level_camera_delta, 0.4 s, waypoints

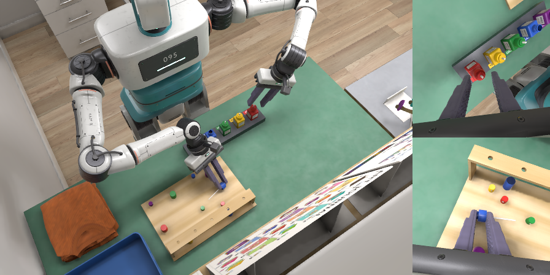R 18 1144 430, 40 83 -39, -70 0 -72, 19. L 154 1055 709, -35 94 -1, -93 -35 -13, 42. Base. Camera 1178, -3 88 47, 100 3 0

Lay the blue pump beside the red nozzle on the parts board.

R500500500500500500481 L494502499525406480500 B500500500
